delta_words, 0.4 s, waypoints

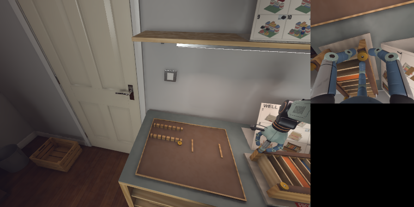R 562 578 379, 0 100 -2, 81 1 59, 35, tips 0 -26 147, 22 13 147, -22 13 147. Base. Camera 1573, 0 60 80, 100 0 0

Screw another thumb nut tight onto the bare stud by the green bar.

R right 0 ccw 50t500500500i500500500m500500500
